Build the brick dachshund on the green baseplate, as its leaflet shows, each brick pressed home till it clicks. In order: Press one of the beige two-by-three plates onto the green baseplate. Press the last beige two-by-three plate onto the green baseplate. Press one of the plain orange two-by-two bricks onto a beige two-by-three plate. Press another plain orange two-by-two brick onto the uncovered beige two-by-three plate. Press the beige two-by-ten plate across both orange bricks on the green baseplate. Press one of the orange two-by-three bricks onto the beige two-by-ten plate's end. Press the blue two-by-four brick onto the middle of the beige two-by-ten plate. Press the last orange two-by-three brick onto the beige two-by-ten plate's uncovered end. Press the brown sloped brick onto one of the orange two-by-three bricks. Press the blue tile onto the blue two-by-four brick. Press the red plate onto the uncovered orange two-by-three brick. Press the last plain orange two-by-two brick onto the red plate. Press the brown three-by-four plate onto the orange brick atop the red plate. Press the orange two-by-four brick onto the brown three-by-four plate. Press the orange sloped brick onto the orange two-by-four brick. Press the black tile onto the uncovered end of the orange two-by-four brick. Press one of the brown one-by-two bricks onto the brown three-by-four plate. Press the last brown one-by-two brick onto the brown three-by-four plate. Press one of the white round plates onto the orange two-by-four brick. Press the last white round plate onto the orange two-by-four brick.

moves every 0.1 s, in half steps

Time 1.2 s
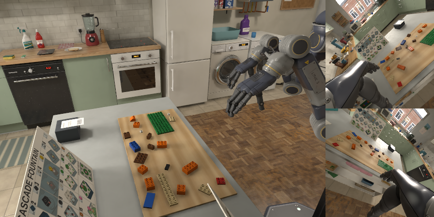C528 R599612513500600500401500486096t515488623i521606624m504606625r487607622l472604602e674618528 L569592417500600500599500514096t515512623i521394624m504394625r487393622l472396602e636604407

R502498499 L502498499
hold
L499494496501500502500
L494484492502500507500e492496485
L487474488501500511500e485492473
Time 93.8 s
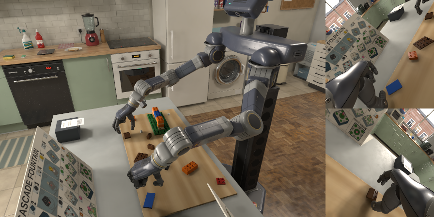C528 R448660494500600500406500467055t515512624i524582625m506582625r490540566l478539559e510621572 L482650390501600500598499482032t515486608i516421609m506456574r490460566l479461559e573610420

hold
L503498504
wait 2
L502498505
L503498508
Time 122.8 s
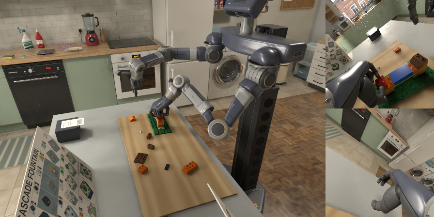C528 R455642569501600500479500598050t515514624i524579626m507579625r490540566l479539559e505592605 L493655513498600509598500521016t517475608i517434609m506455563r490457556l478458551e561642459

L503502499
L501500498499498502500
hold
L503500499500500500500
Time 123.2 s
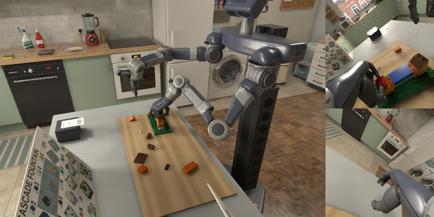C528 R455642569501600500479500598050t515514624i524579626m507579625r490540566l479539559e505592605 L492655513497600508598501522016t517475608i517434609m506455563r490457556l478458551e561642459

hold
L506502501502502501500
L508508502504502502500
L505510498
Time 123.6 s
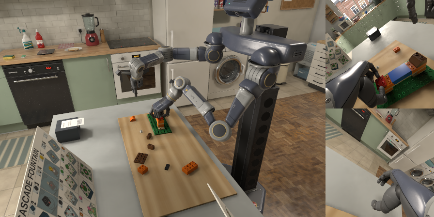C528 R455642569501600500479500598050t515514624i524579626m507579625r490540566l479539559e505592605 L493656513497599510598501521016t517475608i517434609m506455563r490457556l478458551e563643459

L502510496
L501506498
hold
hold
L501508498
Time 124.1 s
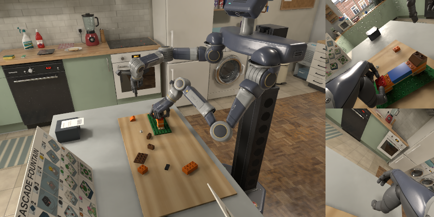C528 R455642569501600500479500598050t515514624i524579626m507579625r490540566l479539559e505592605 L493657513497599510598501521016t517475608i517434608m506455563r490457556l478458551e564644459

L503514499
L503518499
L503516499
L501514498
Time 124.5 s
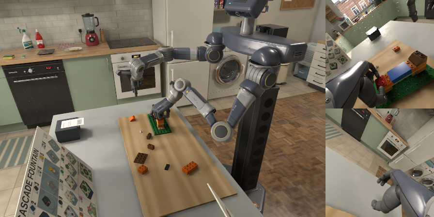C528 R455642569501600500479500598050t515514624i524579626m507579625r490540566l479539559e505592605 L493658513496599510598502521016t517475607i517433608m506455563r490457556l478458551e565644459

Lt499488495
L501514498
hold
Lt499491497i502510496
L501508498t500497499i501504499
L501502498t500501500i500499500
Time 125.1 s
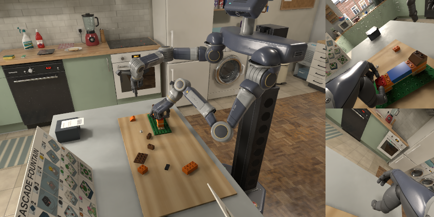C528 R455642569501600500479500598050t515514624i524579626m507579625r490540566l479539559e505592605 L493658513496599510598501521016t517475607i518433608m506455563r490457556l478458551e564644459

L501500498t499503500i499498500
L502496496t499504500i499496500
L503480490t499505500i499495500
L499468477500496500500t499508502i499490500m500501505r500501502l500501501
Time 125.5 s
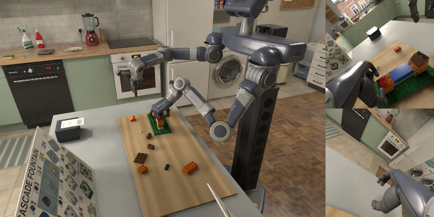C528 R455642569501600500479500598050t515514624i524579626m507579625r490540566l479539559e505592605 L493655511497599510598501521024t516481607i517429608m506455563r490457556l478458551e564644459

L489476447498488499500t499505500m500502507r500502506l501503503
L483490417496482498500m500502507r500500505l501502505e508490472
L478502396496476498500m500500506r500501503l501501503e516494465
L477510384496474498500m500500504r500500502l500500502
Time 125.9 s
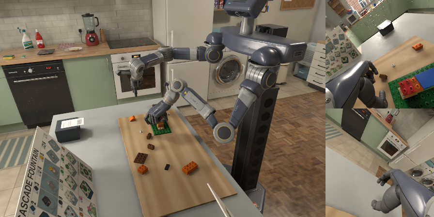C528 R455642569501600500479500598050t515514624i524579626m507579625r490540566l479539559e505592605 L489654496497600508594500534030t516484607i516422608m506457571r490459561l479461556e565642453

L476512382495474497500m500500503l500500502
L476510382495474497500r500500502
L475510383496474500500r500500502e510490472
L475510383496474500500l500500502
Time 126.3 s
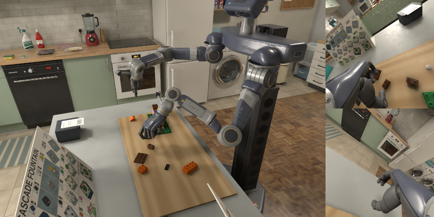C528 R455642569501600500479500598050t515514624i524579626m507579625r490540566l479539559e505592605 L482657466498600504584500553030t516484607i516422608m506457574r490459564l478461558e569641447

L474510381495472497500r500500502
L476512382495472497500
L477510389496474498500r500501501
L478510399496478498500e488474480
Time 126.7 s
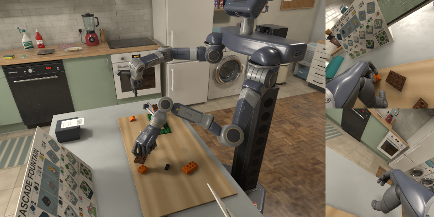C528 R455642569501600500479500598050t515514624i524579626m507579625r490540566l479539559e505592605 L477659441500600501572499569030t516484607i516422608m506457574r490460566l478461559e568638443

L482512414496482498500
L487514434498484499500
L493518465
L501520489
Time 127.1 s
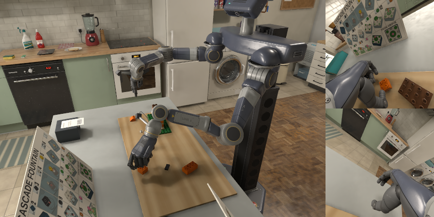C528 R455642569501600501479500598050t515514624i524579626m507579625r490540566l479539559e505592605 L474663429501600500566499575030t516484607i516422608m506457574r490460566l478461559e566634441

L503514499
hold
hold
hold
L504504502499502502500t501495499i501505499
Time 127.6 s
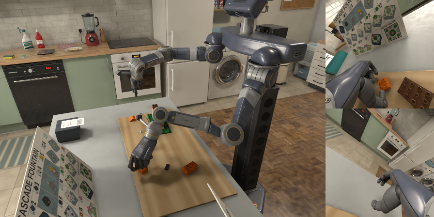C528 R455642569501600500479500598050t515514624i524579626m507579625r490540566l479539559e505592605 L474665429501600500566499575030t516484607i516422608m506457574r490460566l478461559e567635441

L505510503499504502500
L506514501i501505500
L505516503500502500500t500497500i500505500
L504514502t500497500i500505500
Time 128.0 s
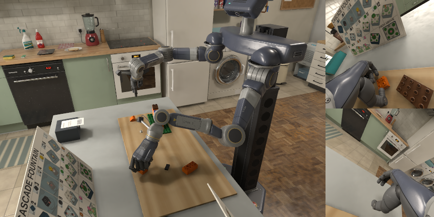C528 R455642569501600501479500598050t515514624i524579626m507579625r490540566l479539559e505592605 L475668429500600500567500574022t516479606i517428608m506457574r490460566l478461559e569637441

L502510501i500505500
Li501505500
Lt501497500i501505500
Lt501497500i501505500
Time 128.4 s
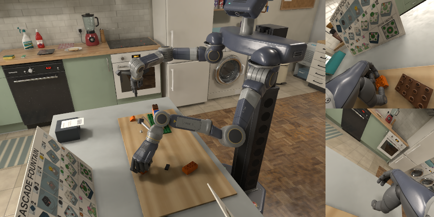C528 R455642569501600501479500598050t515514624i524579626m507579625r490540566l479539559e505592605 L475669429500600500567500574016t517477606i518434608m506457574r490460566l478461559e569638442

Lt500499500i500501500
Lt500495498i500505497m500500498r500499498l501500499
Lt500490496i501510495m500500497r500500497l501499497
Lt501489496i502511495m500500497
Lt501488495i503513494m500500497r500500497l501500497
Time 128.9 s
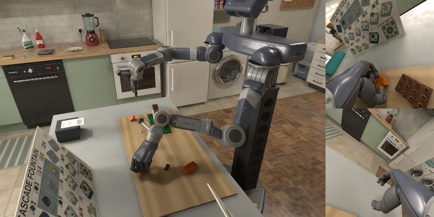C528 R455642569501600500479500598050t515514624i524579626m507579625r490540566l479539559e505592605 L475669429500600500567500574015t517475607i517433608m506457571r491460563l479460557e569637442

L503496499m500500497r500500497l500500498
L503490499m500500497l500500498
L502482501m500500497r499500497l500500498
L502480501
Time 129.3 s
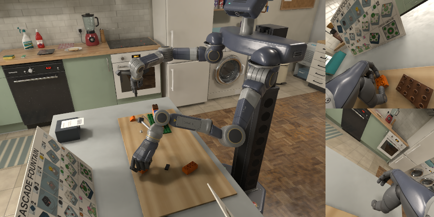C528 R455642569501600501479500598050t515514624i524579626m507579625r490540566l479539559e505592605 L475668429500600500567500574015t517475607i519433608m506457568r491460560l479460554e569637441

L502486501m500500497r500499497l500499498
hold
hold
Lm500499498r499499499l500499499
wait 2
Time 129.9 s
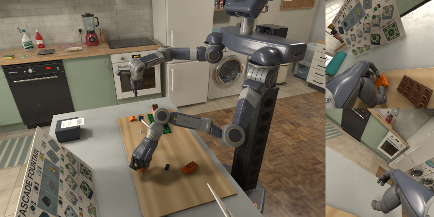C528 R455642569501600501479500598050t515514624i524579626m507579625r490540566l479539559e505592605 L475666429500600500567500574016t517475607i519433608m506456563r490458557l478458551e569637441

Lm500499499r500499499
L503500499
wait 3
L508490520500504500500
L512482542500508500500
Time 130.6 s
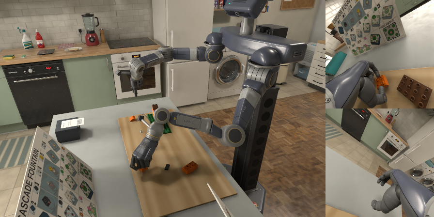C528 R455642569501600501479500598050t515514624i524579626m507579625r490540566l479539559e505592605 L475665431500600500568500573016t517475607i519433608m506455562r490458556l478458551e569637441

L516480565501512503500e504506505
L519480584502516501500
L525478599500520500500
L526476610500522500500
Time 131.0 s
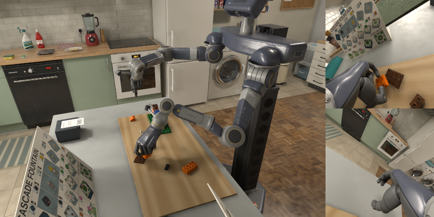C528 R455642569501600501479500598050t515514624i524579626m507579625r490540566l479539559e505592605 L479661448499600500576501565016t517475607i519433608m506455562r490458556l478458551e570639444

L527474613503522499500
L527474613503522499500e482500518
L527476613500522500500e479496518
L528476611500522500500e474496525
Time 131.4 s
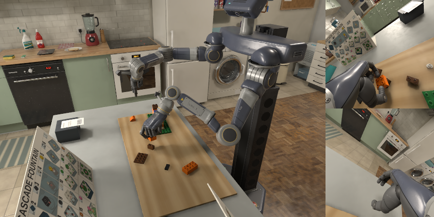C528 R455642569501600500479500598050t515514624i524579626m507579625r490540566l479539559e505592605 L484656470499600501585500553016t517475607i519433608m506455562r490458556l478458551e567640448

L528476611503522499500e469494529
L526476610503522499500e465490532
L525476608500522500500e465488533
L525478599500520500500e466486534
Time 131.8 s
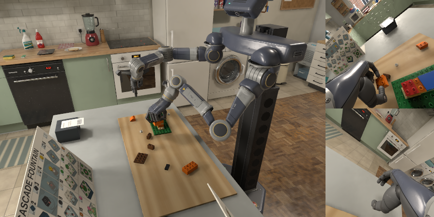C528 R455642569501600500479500598050t515514624i524579626m507579625r490540566l479539559e505592605 L489651494499600501593500538016t517475607i519433608m506455562r490458556l478458551e560639455

L522484584503516499500
L516490565503512499500
L511502540502508501500
L506510519500504500500
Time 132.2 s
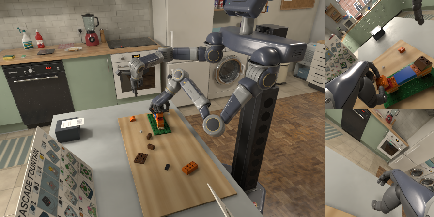C528 R455642569501600500479500598050t515514624i524579626m507579625r490540566l479539559e505592605 L493649512500600502596500527016t517475607i519433608m506455562r490458556l478458551e556637461

L504510505500502500500
hold
hold
L503498499
hold
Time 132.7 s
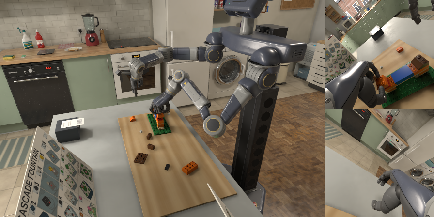C528 R455642569501600500479500598050t515514624i524579626m507579625r490540566l479539559e505592605 L494650513500600502597500526016t517475607i519433608m506455562r490458556l478458551e556638461

L501502498502502501500
L501506498504502502500
L499510497
L499510497
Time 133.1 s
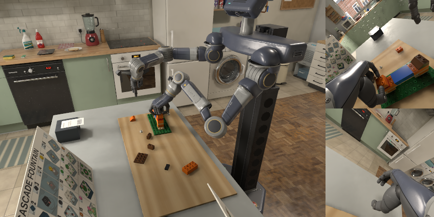C528 R455642569501600500479500598050t515514624i524579626m507579625r490540566l479539559e505592605 L493652513499600503597500525016t517475607i519433608m506455562r490458556l478458551e558639461

hold
hold
L503508499
L503514499
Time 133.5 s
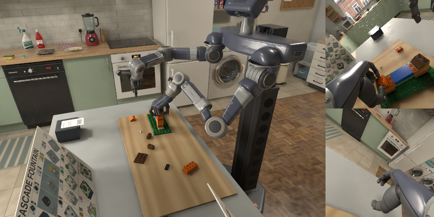C528 R455642569501600500479500598050t515514624i524579626m507579625r490540566l479539559e505592605 L493653513499600503597500525016t517475607i519433608m506455562r490458556l478458551e558640461

L503516499
L503516499
hold
hold
L501510498t501492498i501510497r500499500
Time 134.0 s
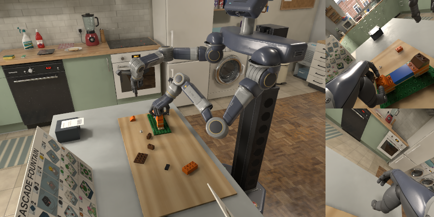C528 R455642569501600500479500598050t515514624i524579626m507579625r490540566l479539559e505592605 L493653513498600503597501525016t517475606i519433607m506455562r490458556l478458551e559640461

L501504498t500497499i500504499r500499500
L503502499t500501500i500499500r500501500
L501498498t500502500i500498500r500501500
L500482496500502500500t500504500i500496500
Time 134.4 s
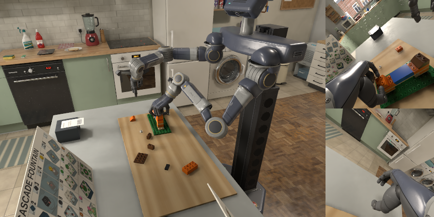C528 R455642569501600500479500598050t515514624i524579626m507579625r490540566l479539559e505592605 L493653513499600503597500525017t517476606i519432607m506455562r490458556l478458551e559640461

L498466487499504502500t499505500i499495500
L490468463499510502500t498511504i498488504m500501505r500500503l500501501
L480480435500514500500t497514512i497485512m500502507r500501504l501502505e511488456
L472498415498520499500t498510511m500501508r500501507l500501504
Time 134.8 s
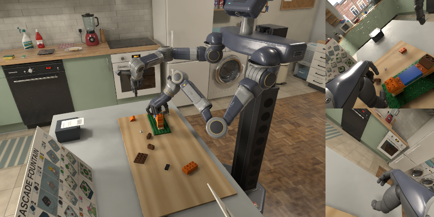C528 R455642569501600500479500598050t515514624i524579626m507579625r490540566l479539559e505592605 L491648507499600503598501520030t516484609i518423610m506456565r490458558l478459552e559638456

L469512407498522499500m500500506l500501503
L468520405500522500500i499499501m500500505r500501504l500500502
L470522406500522500500t499501500r500500502
L470524406498522499500t500501500r500500502l500500502
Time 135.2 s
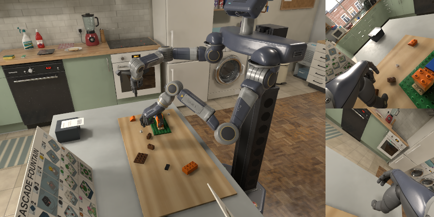C528 R455642569501600500479500598050t515514624i524579626m507579625r490540566l479539559e505592605 L484651487500600502600500504041t515492618i515414619m506457573r490460564l478460557e566638446

L468524406498522499500
L468524406497524501500l500500502e514486469
L469526407499524502500l501500501e509482471
L471526413499520502500e501482476
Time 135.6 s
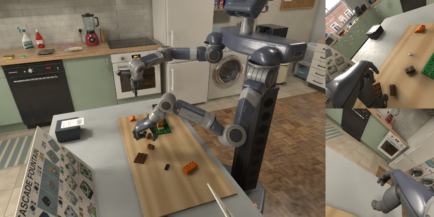C528 R455642569501600500479500598050t515514624i524579626m507579625r490540566l479539559e505592605 L475657464501600501599499484042t515493618i515414619m506457574r490460566l478460559e570636440

L474528421497518501500l501501501
L480532438497516501500
L488536458499512502500
L495532479
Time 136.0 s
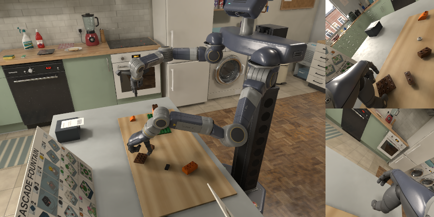C528 R455642569501600500479500598050t515514624i524579626m507579625r490540566l479539559e505592605 L470665450501600500596499472042t515493618i515414619m506457574r490460566l479461560e569633437

L501524494
L502512501
hold
hold
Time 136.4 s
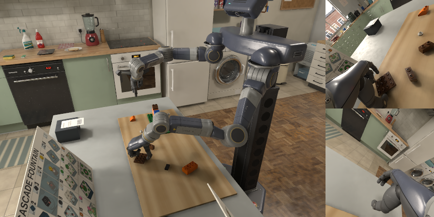C528 R455642569501600500479500598050t515514624i524579626m507579625r490540566l479539559e505592605 L470668449501600500596499472042t515493618i515414619m506457574r490460566l479461560e570634438

hold
L504504505t500495493i500505492
L506510505500498500500
L505514503t500496492i500504492
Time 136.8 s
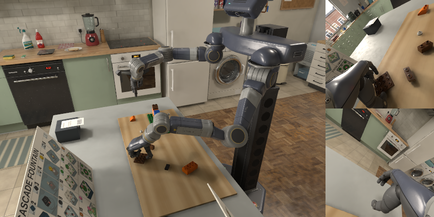C528 R455642569501600501479500598050t515514624i524579626m507579625r490540566l479539559e505592605 L470670450501600500596499473035t515488612i515419612m506457574r490460566l479461560e570635438

L502514501t501496494i501504495
L502514501t501496495i501505496
L502510501t501496497i501505498
Lt501495499i500504500
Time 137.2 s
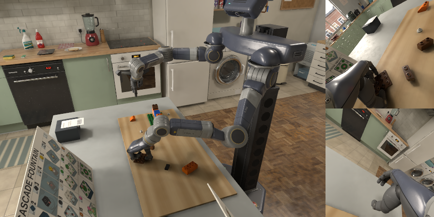C528 R455642569501600501479500598050t515514624i524579626m507579625r490540566l479539559e505592605 L470672450501600500596499473027t516483607i516424607m506457574r490460566l479461560e571636439

Lt501495500i501505500
Lt500498500i500502500
Lt500496499i500504498m500500498r500500498l500499498
Lm500500497r500500497l500500498
Lt501495499i501505499l500500498
Li501506499m500500497r500499498l500500498
Lt500494499r500499498
L504496502
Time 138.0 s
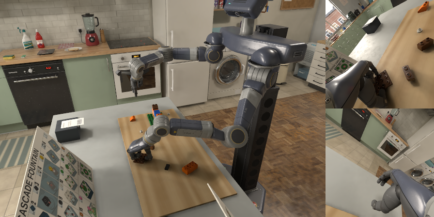C528 R455642569501600500479500598050t515514624i524579626m507579625r490540566l479539559e505592605 L470672450501600500596499473026t516482607i516425608m506457570r490459563l479461557e570636439

L504490502t500492498i501508498m500500498r500499497l500499498
L503484499
L501480498t500491498i501509497m500500497l500499498
L502486501
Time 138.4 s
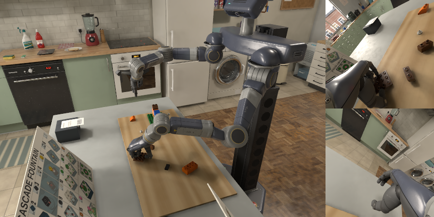C528 R455642569501600501479500598050t515514624i524579626m507579625r490540566l479539559e505592605 L471670449501600500596499473026t516482607i516425608m506457568r490458560l478460554e570636439

Lt500490497i501510496m500499498r499500498l500499498
hold
Lt501489497i502512496m500499498r500499498
L504496502
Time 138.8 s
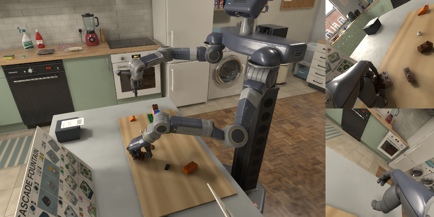C528 R455642569501600501479500598050t515514624i524579626m507579625r490540566l479539559e505592605 L471669450501600500596499473026t516482607i516425608m506455565r490458557l478459552e570635438

L505484512502506501500
L511470526502514501500t500488496m500500498r500500499l500500499
L520462549502524501500
L527460570503534499500
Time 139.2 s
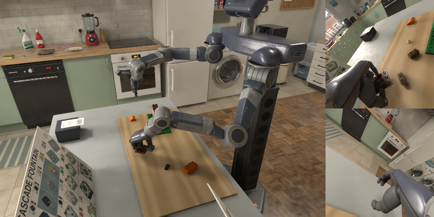C528 R455642569501600501479500598050t515514624i524579626m507579625r490540566l479539559e505592605 L473663457500600501592500460026t517481607i516425608m506455563r490458557l478459552e570635438

L533460587504544497500e486486502
L537462598504550497500e480484503
L538464601504552497500e475486509
L538462601504550497500e468484515
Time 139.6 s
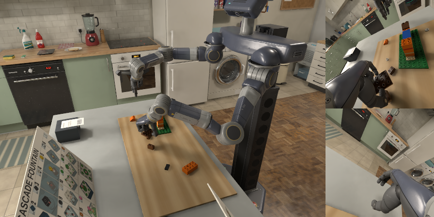C528 R455642569501600501479500598050t515514624i524579626m507579625r490540566l479539559e505592605 L481655479503600502571500429026t517481607i516424608m506455563r490458557l478459552e566633439

L538460601502550496500e461480518
L538462601503550495500e457476523
L537466598503550495500
L534472590502546496500
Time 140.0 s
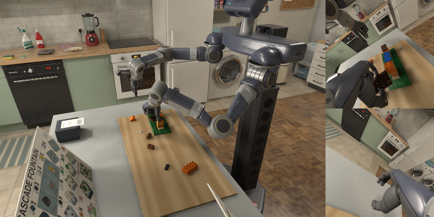C528 R455642569501600501479500598050t515514624i524579626m507579625r490540566l479539559e505592605 L488648498506600502543499410026t517481607i516424608m506455563r490458557l478459552e558628444

L528484576502538496500
L523496559504530497500
L516510535503518499500
L507518513
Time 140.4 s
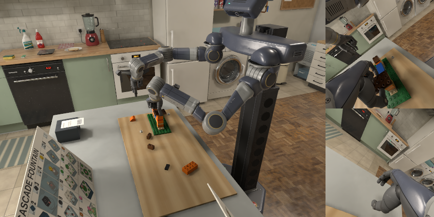C528 R455642569501600500479500598050t515514624i524579626m507579625r490540566l479539559e505592605 L493647511508600501521500402026t517481607i516424608m506455563r490458557l478459552e552626450

hold
L503504499500500500500
hold
hold
L504502497501502498500
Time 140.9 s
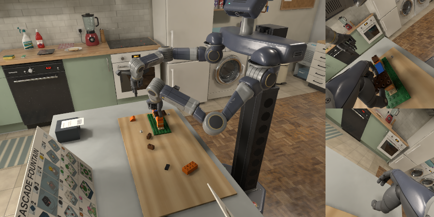C528 R455642569501600500479500598050t515514624i524579626m507579625r490540566l479539559e505592605 L493649511508600501521500402026t517481607i516424608m506455563r490458557l478459552e553627450

L505506498502504496500
L503510499
L500510500
Lt498489496i502513495r500499499
